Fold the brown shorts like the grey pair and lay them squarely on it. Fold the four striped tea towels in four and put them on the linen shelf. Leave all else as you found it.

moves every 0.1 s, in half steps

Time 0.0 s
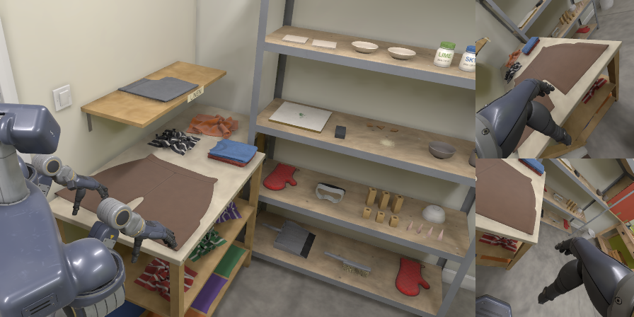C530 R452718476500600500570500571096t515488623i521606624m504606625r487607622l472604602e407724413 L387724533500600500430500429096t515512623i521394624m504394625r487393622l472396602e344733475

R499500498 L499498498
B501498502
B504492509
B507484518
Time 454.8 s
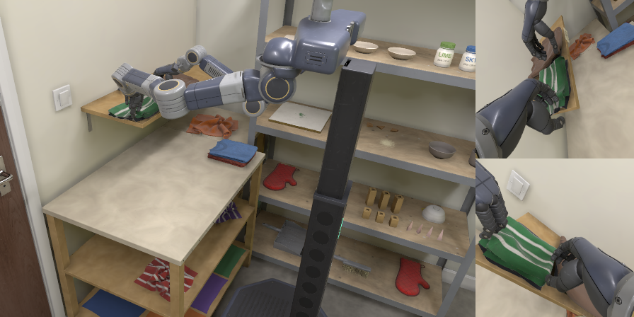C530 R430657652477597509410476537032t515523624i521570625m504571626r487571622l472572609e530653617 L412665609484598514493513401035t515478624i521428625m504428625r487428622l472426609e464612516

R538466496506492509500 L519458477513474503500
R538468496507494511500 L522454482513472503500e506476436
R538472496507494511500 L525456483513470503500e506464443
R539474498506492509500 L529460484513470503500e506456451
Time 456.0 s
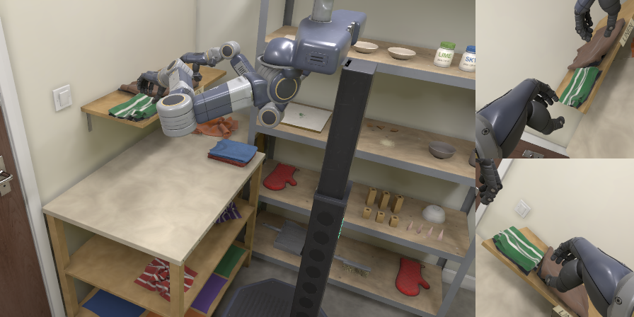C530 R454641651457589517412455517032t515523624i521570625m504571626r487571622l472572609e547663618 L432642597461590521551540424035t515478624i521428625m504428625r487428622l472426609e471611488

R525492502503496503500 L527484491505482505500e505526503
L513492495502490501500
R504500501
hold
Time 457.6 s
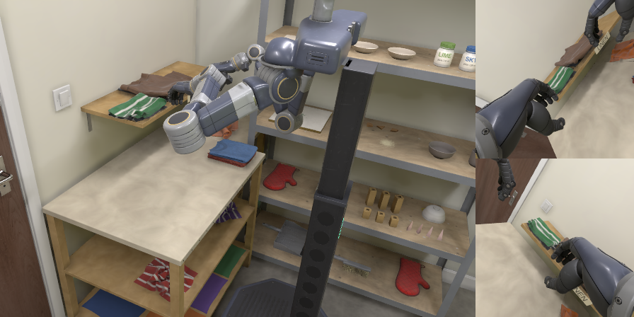C530 R485651647469595503405469501040t515519624i521574625m504574626r487575622l472577609e566668618 L463650591477595520560530426040t515481624i521426625m504425625r487425622l472423609e476621485

R554522494495488489500 L556518492499502488500e508514498
R534514495496492493500 L536510495498502492500
L516504498
hold
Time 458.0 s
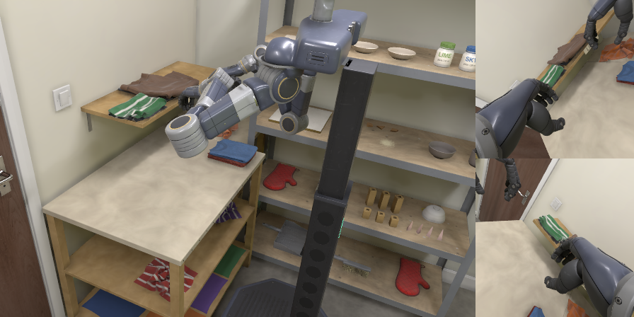C530 R493655646474597499403474496040t515519624i521574625m504574626r487575622l472577609e569668617 L472652590483597520561526425040t515481624i521426625m504425625r487425622l472423609e477623484

R502500499
hold
hold
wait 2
L502500501
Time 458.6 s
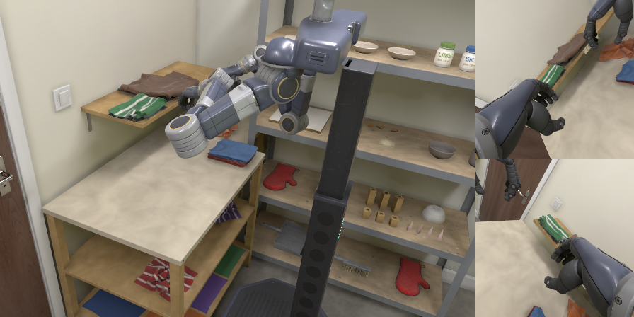C530 R493655646475597499403475496040t515519624i521574625m504574626r487575622l472577609e570668617 L472653590483597520561526425040t515481624i521426625m504425625r487425622l472423609e477623484

L501500502
hold
hold
hold
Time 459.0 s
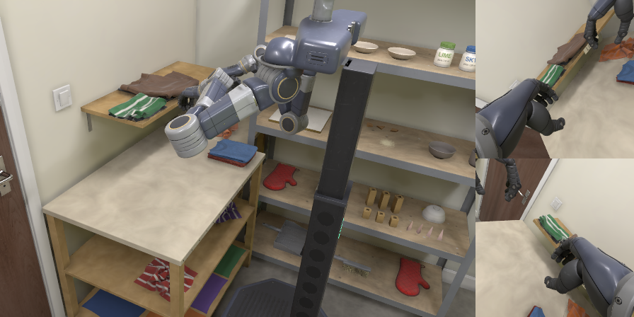C530 R493655646475597499403475496040t515519624i521574625m504574626r487575622l472577609e569668617 L471653590483597520561526425040t515481624i521426625m504425625r487425622l472423609e477623485

B498498500
B490494500
B480487499
B469481499
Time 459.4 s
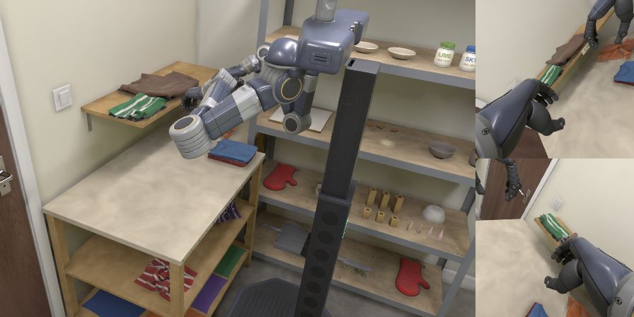C530 R498655647475597499403475496040t515519624i521574625m504574626r487575622l472577609e575668618 L476653591484597520561526425040t515481624i521426625m504425625r487425622l472423609e482623486

B461475499
B454471499
B449468498
B447467498
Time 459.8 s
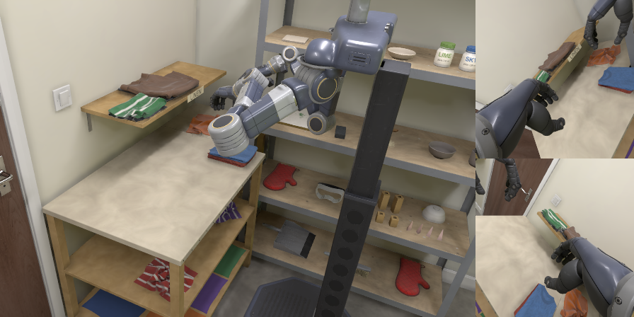C530 R525655652475597499403475497040t515519624i521574625m504574626r487575622l472577609e598669622 L504652597483597520560526425040t515481624i521426625m504425625r487425622l472423609e505623490

B448467499
B451468499
B455471499
B461476499
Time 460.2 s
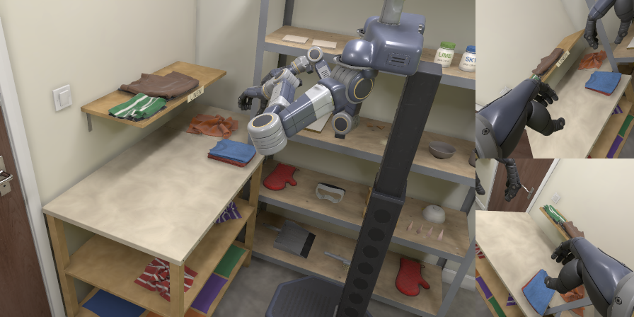C530 R550655657475597499403475497040t515519624i521574625m504574626r487575622l472577609e623668626 L528653601483597520560526425040t515481624i521426625m504425625r487425622l472423609e530623495

B469481499
B479487499
B490493500
hold
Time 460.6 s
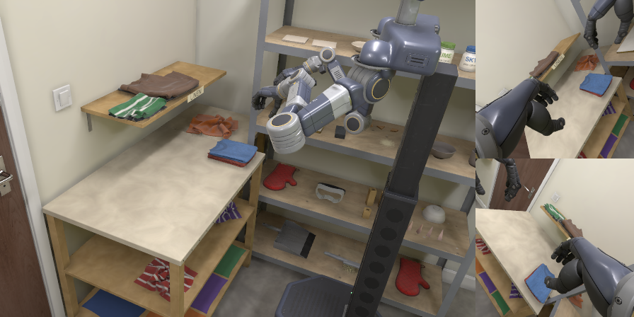C530 R560655658474597499403474497040t515519624i521574625m504574626r487575622l472577609e635668628 L538652603483597520560526424040t515481624i521426625m504425625r487425622l472423609e542623497

hold
hold
hold
hold
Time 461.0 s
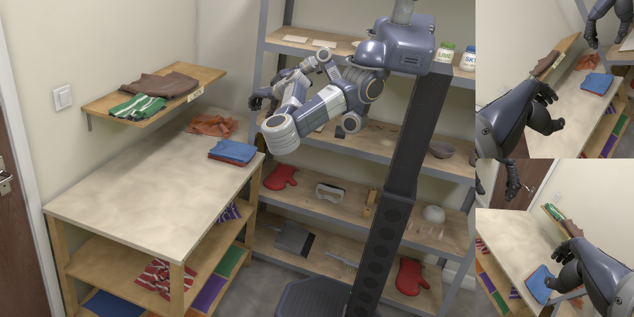C530 R558655658475597499403475497040t515519624i521574625m504574626r487575622l472577609e635668628 L536653603484597520560526424040t515481624i521426625m504425625r487425622l472423609e542623497

hold
hold
hold
hold
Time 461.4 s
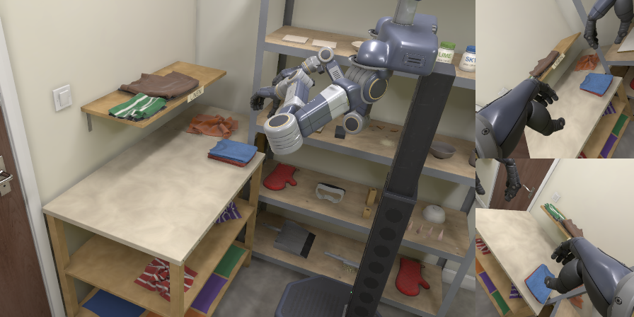C530 R559655658475597499403475497040t515519624i521574625m504574626r487575622l472577609e635668628 L537653603483597520560526424040t515481624i521426625m504425625r487425622l472423609e542623497

hold
R504500499 L504500499
R506504498e500506500 L506504498e500506500
R506512500e498514501 L506512498e500514500
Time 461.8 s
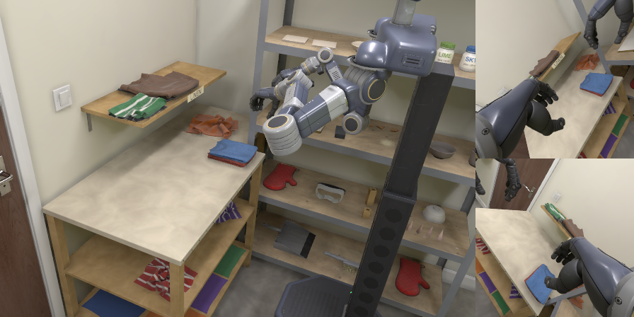C530 R559656658475597499403475497040t515519624i521574625m504574626r487575622l472577609e636669628 L537654603483597520560526424040t515481624i521426625m504425625r487425622l472423609e542624497

R504520501e496522501 L504518499e498520501
R500524500e496526501 L500524500e498526501
R500530500e496532501 L501532502e499532502
R502536499e498538501 L502538501e500538500
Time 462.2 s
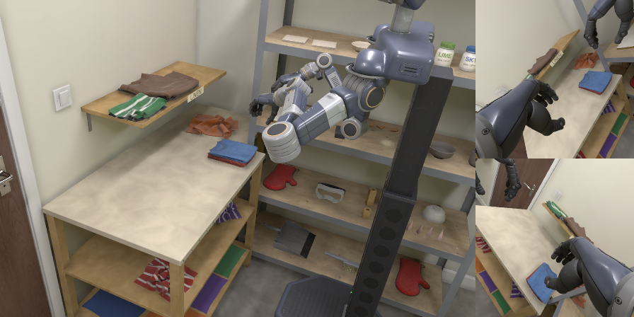C530 R559663658475597499403475497040t515519624i521574625m504574626r487575622l472577609e635675628 L537660603483597520560526424040t515481624i521426625m504425625r487425622l472423609e542629497

R504542499e502540499 L504542499e500542500
R504548499e508542498 L504546499e504544499
R502550499e510542497 L504548499e504546499
R502542499e502540499 L502542499e502542499
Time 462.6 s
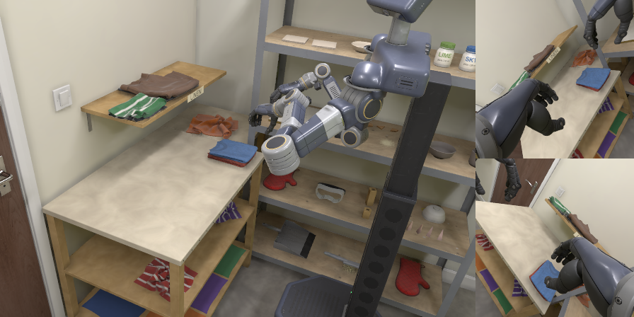C530 R559673658475597499403475497040t515519624i521574625m504574626r487575622l472577609e637684628 L537671603483597520560526424040t515481624i521426625m504425625r487425622l472423609e542639497

R502540499e500540500 L502540499e500540500
R502540499e498540501 L502540499e500540500
R502540501e496540501 L502538499e500540500
R502538501e498540501 L502538499e500540500
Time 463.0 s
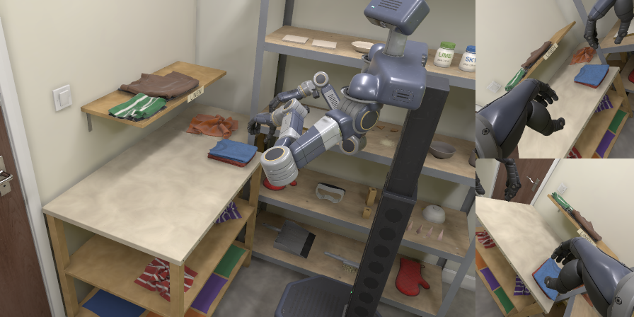C530 R559682658475597499403475497040t515519624i521574625m504574626r487575622l472577609e637693628 L537680603483597520560526424040t515481624i521426625m504425625r487425622l472423609e543648497

R504536499e496540501 L502536499e498538501
R504538499e498540501 L502538499e499540502
R502538499e496540501 L504538501e499540502
R502540499e498540501 L502540501e500540500
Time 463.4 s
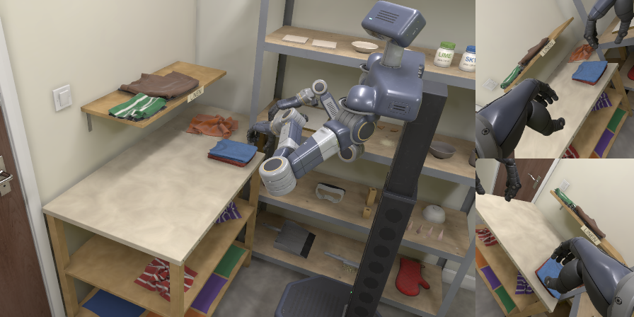C530 R559691658475597499403475497040t515519624i521574625m504574626r487575622l472577609e637702628 L537689603483597520560526424040t515481624i521426625m504425625r487425622l472423609e542657497

R502540499e498540501 L502540499e500540500
R502542499e500540500 L502542499e500542500
R502540499e498540501 L504540499e500540500
R502538499e498540501 L502538499e498538501
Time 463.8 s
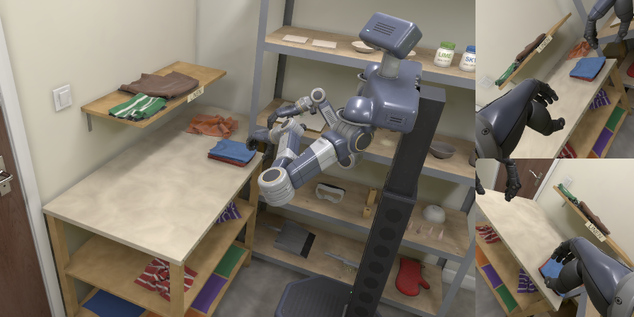C530 R559700658475597499403475497040t515519624i521574625m504574626r487575622l472577609e637711628 L537698603483597520560526424040t515481624i521426625m504425625r487425622l472423609e543666497

R502536499e496540501 L502536499e498538501
R502536499e496540501 L502536499e498540501
R502540499e500540500 L502540499e500542500
R502542499e502540499 L502540499e500542500
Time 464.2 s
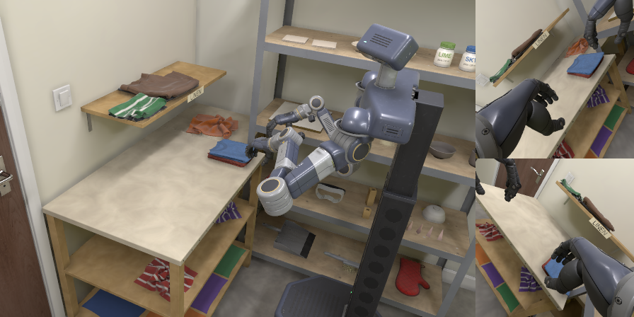C530 R559709658475597499403475497040t515519624i521574625m504574626r487575622l472577609e637720628 L537707603483597520560526424040t515481624i521426625m504425625r487425622l472423609e543675497

R504540499e500540500 L502540499e500540500
R502536499e496540501 L504538499e498538501
R502536499e496540501 L502536499e498538501
R502540501e500540500 L502540501e501540502
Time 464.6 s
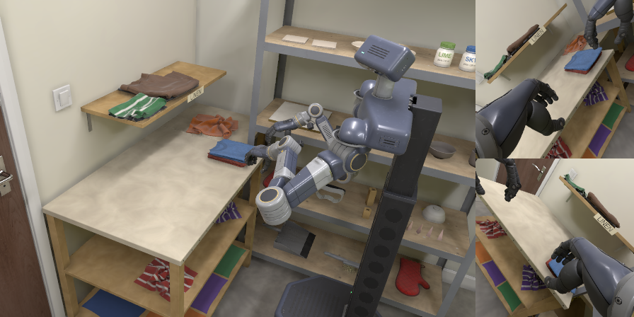C530 R559718658475597499403475497040t515519624i521574625m504574626r487575622l472577609e637729628 L537715603483597520560526424040t515481624i521426625m504425625r487425622l472423609e542684497

R502540501e500540500 L502540501e501540502
R502538499e496540501 L502536499e498538501
R502538499e496542501 L502538499e498538501
R502540499e498542501 L502540499e500540500
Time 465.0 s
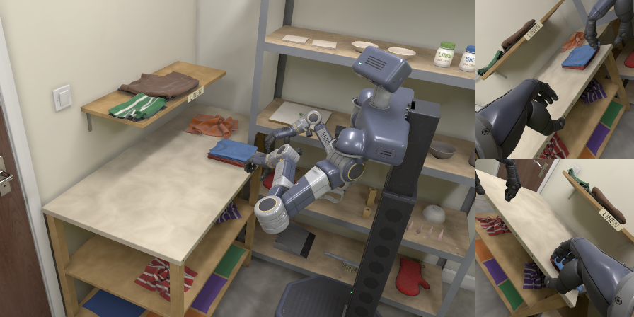C530 R559727658475597499403475497040t515519624i521574625m504574626r487575622l472577609e637738628 L537725603483597520560526424040t515481624i521426625m504425625r487425622l472423609e542693497

R502540499e498540501 L502540499e500542500
R502542499e502540499 L502540499e502542499
R502540499e500540500 L502540499e500540500
R502540499e500540500 L502540499e500540500
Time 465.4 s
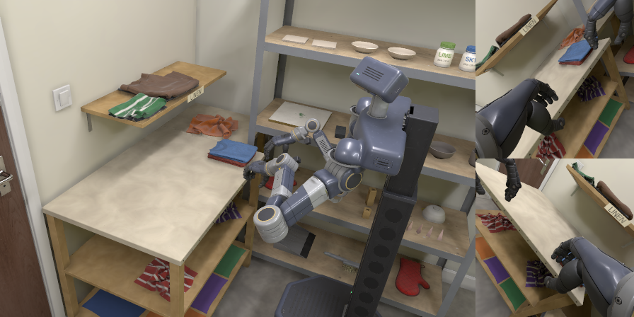C530 R559736658475597499403475497040t515519624i521574625m504574626r487575622l472577609e637747628 L537734603483597520560526424040t515481624i521426625m504425625r487425622l472423609e542702497

R502536499e496540501 L502538499e498538501
R502538499e498540501 L502538499e500540500
R502540499e500540500 L502538499e500540500
R502538499e498540501 L502538499e498540501
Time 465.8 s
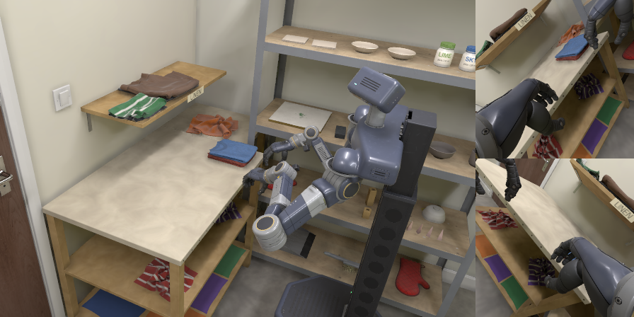C530 R559745658475597499403475497040t515519624i521574625m504574626r487575622l472577609e637756628 L537742603483597520560526424040t515481624i521426625m504425625r487425622l472423609e542711497

R502538499e496540501 L502538499e498540501
R502536501e494540502 L502536501e499538502
R502532499e490540503 L502532501e497536503
R502524499e488536503 L502526499e496530501
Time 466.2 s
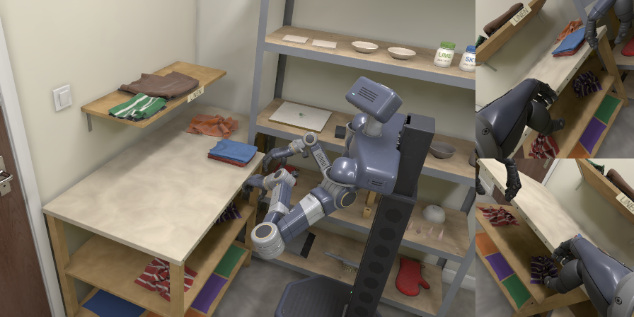C530 R559753658475597499403475497040t515519624i521574625m504574626r487575622l472577609e636765628 L537750603483597520560526424040t515481624i521426625m504425625r487425622l472423609e542720497

R502518499e492526502 L502518499e498522501
R502512499e498514501 L502512499e498514501
R502508499e500506500
L502502499
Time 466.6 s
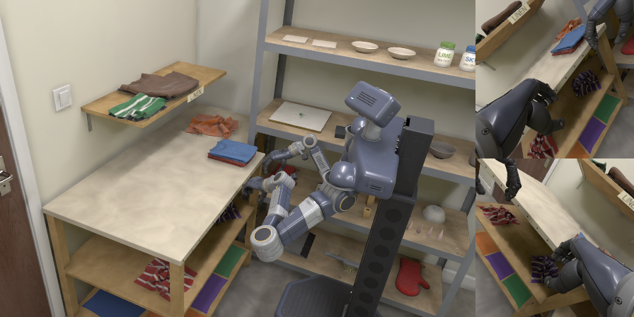C530 R559755658475597499403475497040t515519624i521574625m504574626r487575622l472577609e635769628 L537752603483597520560526424040t515481624i521426625m504425625r487425622l472423609e542723497

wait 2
L502502499
R502506499 L502506499
R502514499e500514500 L502514499e500514500
R502522499e496526501 L502522499e498524501
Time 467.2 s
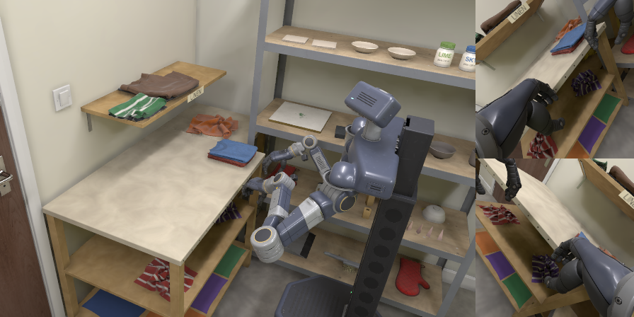C530 R559757658475597499403475497040t515519624i521574625m504574626r487575622l472577609e636770628 L537754603483597520560526424040t515481624i521426625m504425625r487425622l472423609e542724497

R500528500e494534502 L502530499e498532501
R500536500e498538501 L502538499e500538500
R502546499e506542498 L502546499e502544499
R502552501e514542496 L502552499e504548499
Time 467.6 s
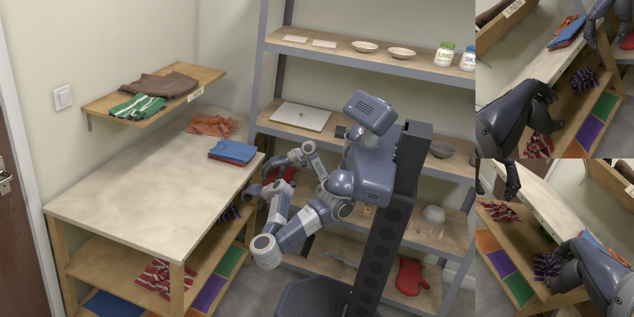C530 R559765658475597499403475497040t515519624i521574625m504574626r487575622l472577609e636778628 L537763603483597520560526424040t515481624i521426625m504425625r487425622l472423609e542733497

R502546501e508540498 L502546499e504544499
R502540499e500540500 L500538500e500540500
R502538499e498540501 L502536499e498540501
R502540499e498540501 L502538499e500540500
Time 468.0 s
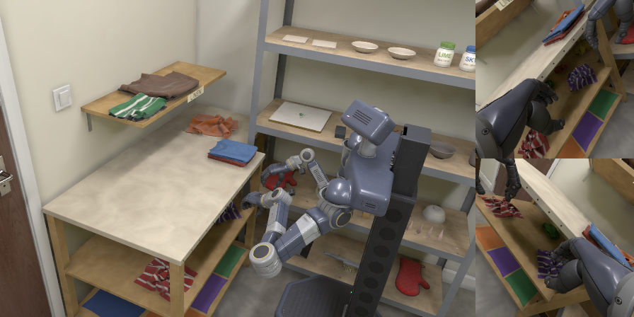C530 R559775658475597499403475497040t515519624i521574625m504574626r487575622l472577609e637787628 L537773603483597520560526424040t515481624i521426625m504425625r487425622l472423609e542742497

R502540499e500540500 L502540501e500542500
R502538499e498540501 L502540499e498540501
R502540499e498540501 L502540499e500540500
R502538499e498540501 L502538499e498540501
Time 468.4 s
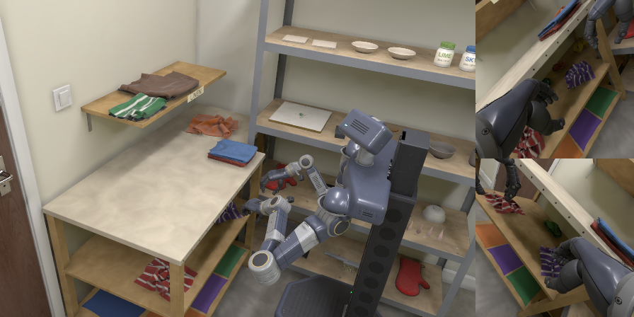C530 R559784658475597499403475497040t515519624i521574625m504574626r487575622l472577609e637796628 L537782603483597520560526424040t515481624i521426625m504425625r487425622l472423609e542751497

R502540499e500540500 L500540500e500540500
R502538499e498540501 L500538500e500540500
R502540499e500540500 L502540499e500542500
R500538500e498540501 L502538499e498540501
